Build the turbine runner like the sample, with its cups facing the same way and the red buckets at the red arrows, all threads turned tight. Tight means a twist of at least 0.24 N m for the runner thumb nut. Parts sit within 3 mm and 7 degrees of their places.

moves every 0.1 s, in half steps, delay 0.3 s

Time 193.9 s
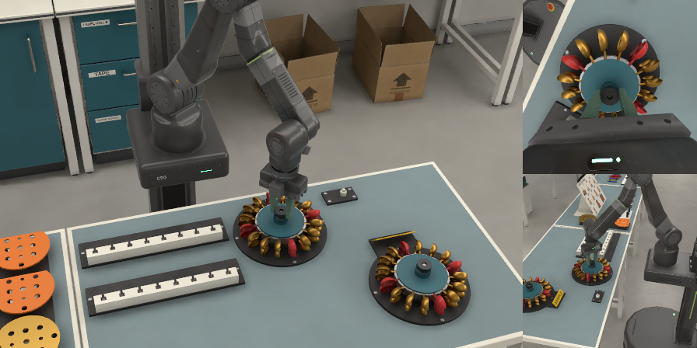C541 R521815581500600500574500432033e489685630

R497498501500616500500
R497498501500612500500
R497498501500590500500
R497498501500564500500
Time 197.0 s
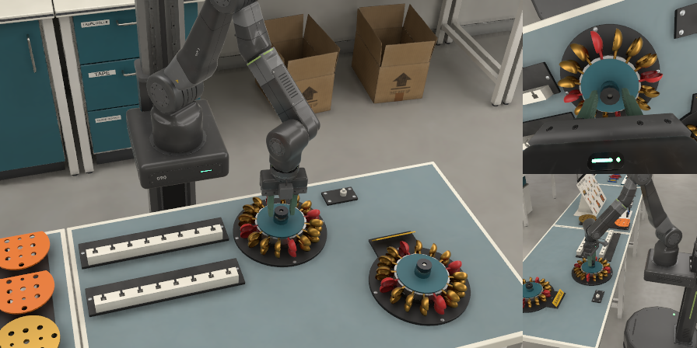C541 R521815580500600500594500534044e489685630

R497498501500386500500
R497498501500384500500
R497500501500384500500
R499500502500386500500
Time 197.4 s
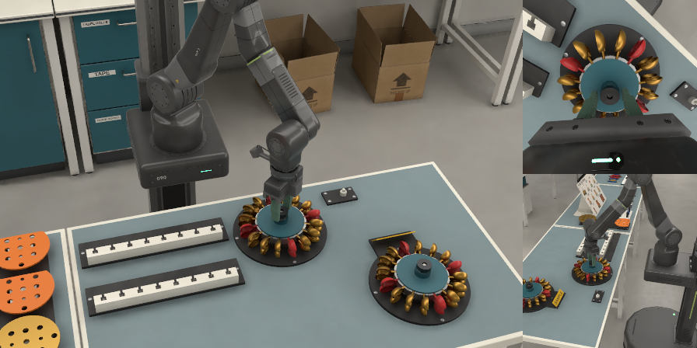C541 R521815581500600500536500593044e489685630

R499498502500386500500
R497498501500384500500
R497498501500384500500
R497498501500386500500
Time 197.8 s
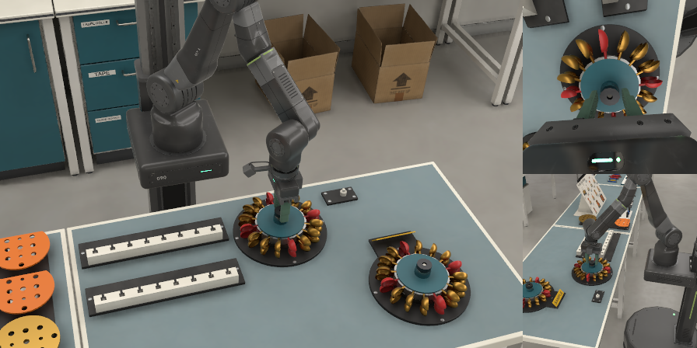C541 R521815581500600500454500589044e489685630

R499498502501386498500
R497500501501398498500
R498500499498422499500
R497498501498452499500
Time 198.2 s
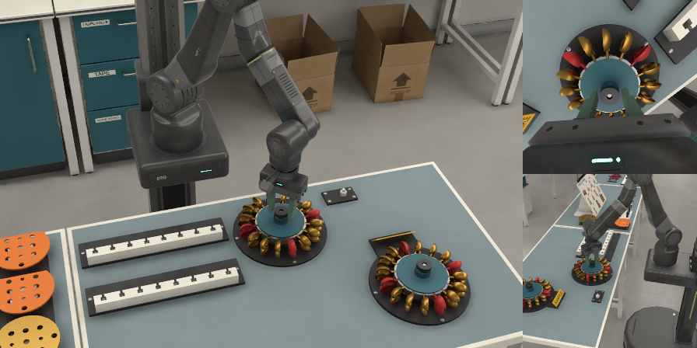C541 R521815581500600500403500524044e489685630

R499498502500478500500
hold
hold
hold
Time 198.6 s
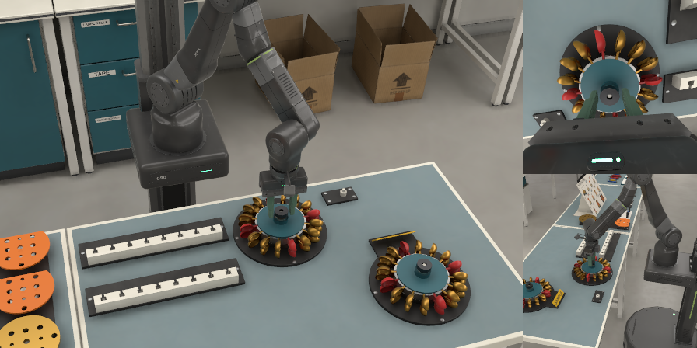C541 R521815581500600500403500475044e489685630

R497498501500502500460
R497498501500500500460
R497498501500500500460
hold
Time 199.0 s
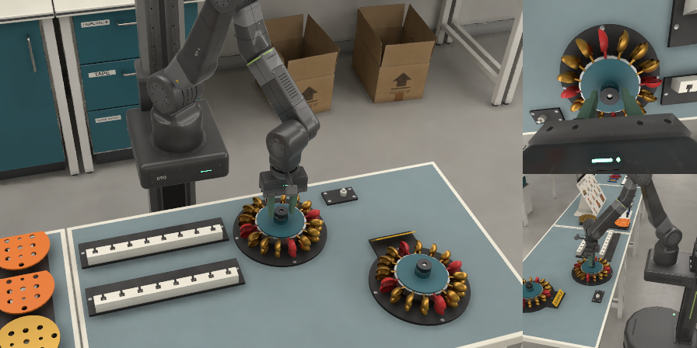C541 R521815580500600500403500474044e489685630

R497498501500500500467
hold
hold
hold
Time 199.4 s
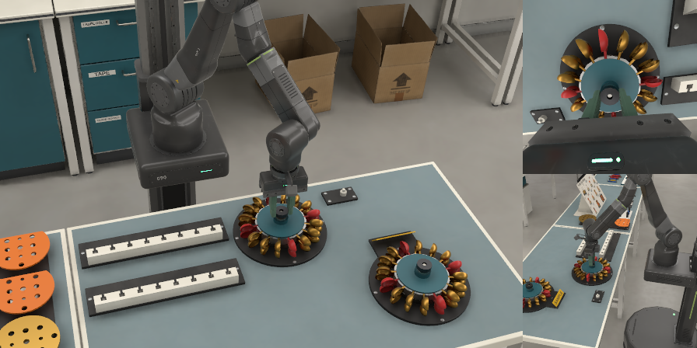C541 R521815580500600500403500474033e489685630

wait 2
R497498501500522500500
R497498501500550500500
R497498501500580500500
R497498501500602500500
R497498501500612500500
R497498501500614500500
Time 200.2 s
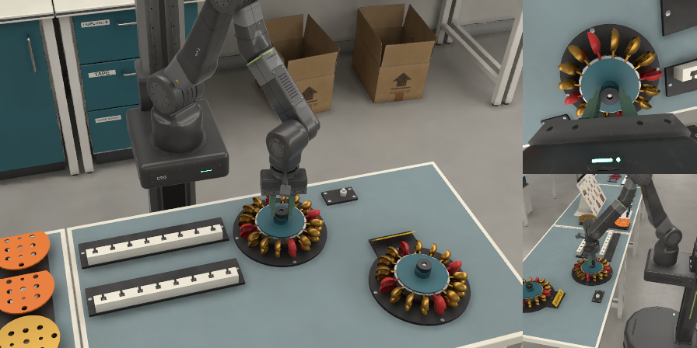C541 R521815580500600500400500508033e489685630

R497498501500614500500
R497498501500616500500
R497498501500616500500
R497498501500616500500
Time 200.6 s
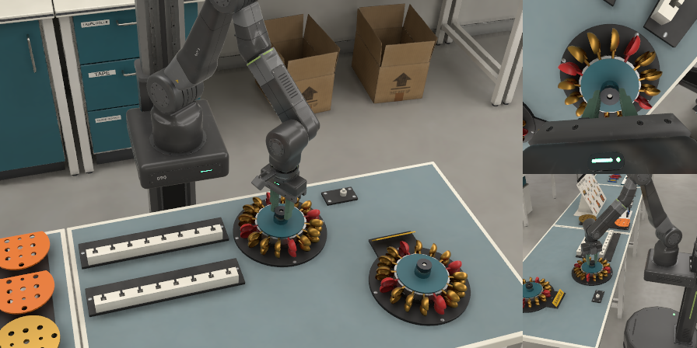C541 R521815580500600500438500579033e489685630

R497498501500614500500
R497498501500614500500
R497498501500616500500
R497498501500616500500
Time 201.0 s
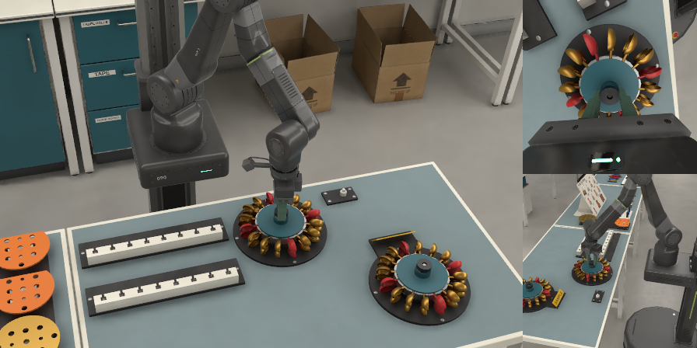C541 R521815581500600500519500598033e489685630

R497498501500616500500
R497498501500616500500
R497498501500614500500
R497498501500614500500
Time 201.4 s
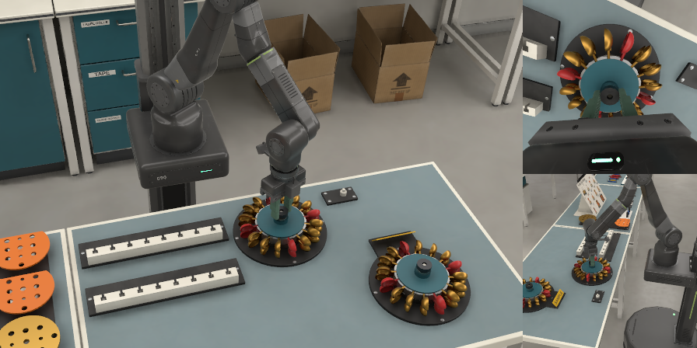C541 R521815581500600500586500551033e489685630

R497498501500616500500
R497498501500616500500
R497498501500616500500
R497498501500616500500
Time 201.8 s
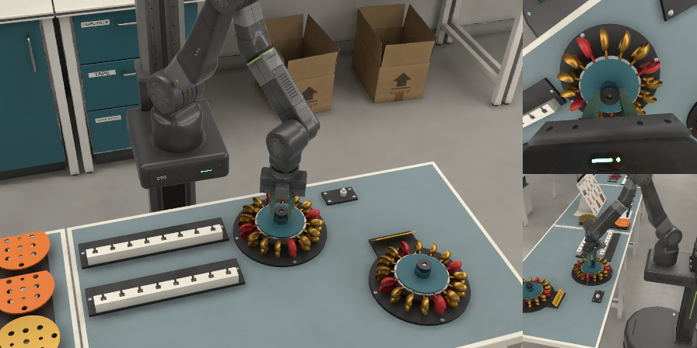C541 R521815581500600500595500469033e489685630

R497498501500616500500
R497498501500614500500
R497498501500614500500
R497498501500612500500
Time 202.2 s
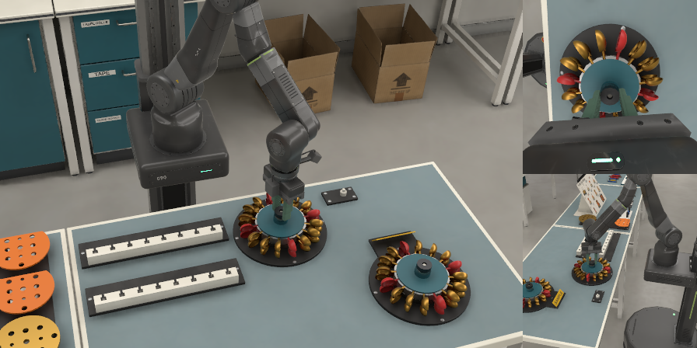C541 R521815581500600500539500408033e489685630

R497498501500592500500
R497498501500564500500
R497498501500534500500
hold
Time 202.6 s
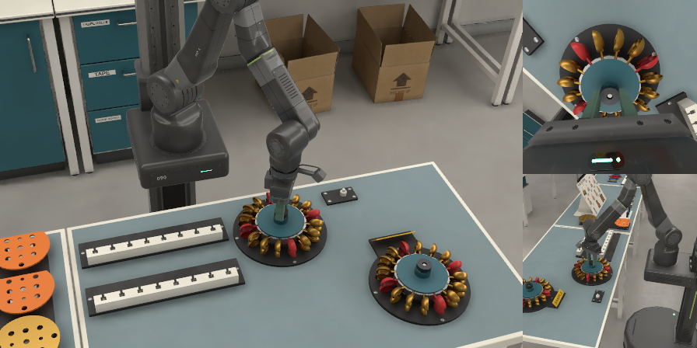C541 R521815581500600500463500407033e489685630

hold
R497498501500500500511
hold
hold
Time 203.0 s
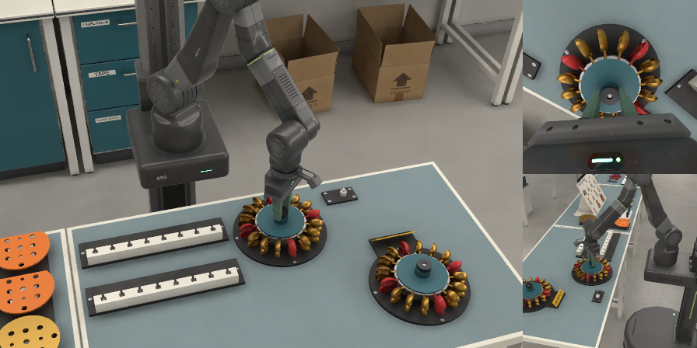C541 R521816580500600500449500414033e489685630

hold
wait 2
R497500501500496500500
R497500501500476500500
R499498502500450500500
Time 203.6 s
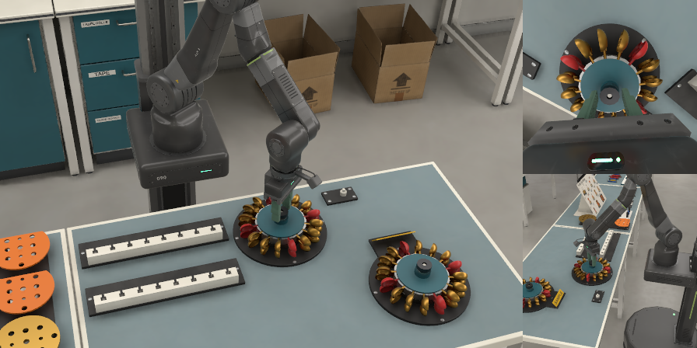C541 R521815580500600500449500414044e489685630

R499498502500420500500
R499498502500396500500
R497498501500384500500
R497498501501382498500
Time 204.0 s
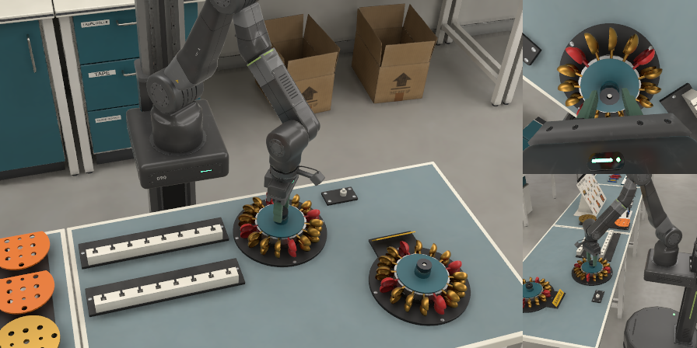C541 R521815580500600500482500402044e489685630

R497500501501382498500
R497500501500382500500
R499498502500380500500
R499498502500380500500
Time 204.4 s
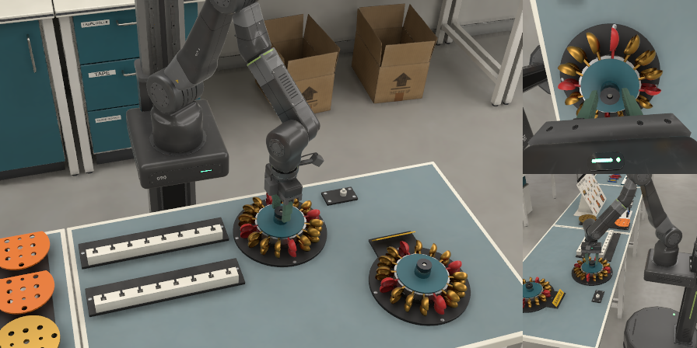C541 R521816580500600500563500422044e489685630

R497498501500382500500
R497498501500382500500
R497498501500382500500
R497500501500382500500
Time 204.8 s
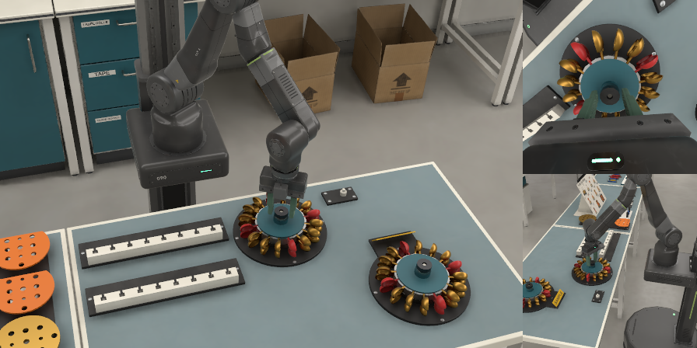C541 R521815581500600500600500499044e489685630

R499500502500382500500
R499498502500382500500
R499498502500382500500
R497498501500386500500
